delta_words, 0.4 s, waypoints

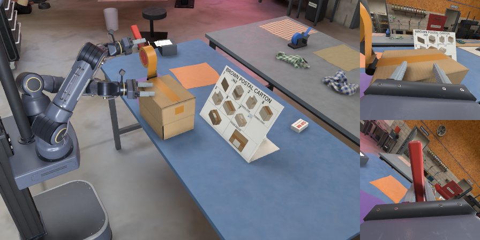R -191 743 1634, 85 0 52, 36 -73 -58, 22. L -134 878 1385, 97 13 19, 19 0 -98, 70. Base. Camera 1083, 0 61 79, 100 -1 0

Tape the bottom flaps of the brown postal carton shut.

R down 9 tipnear 1 close 22 L down 3 tipleft 1 B500500500
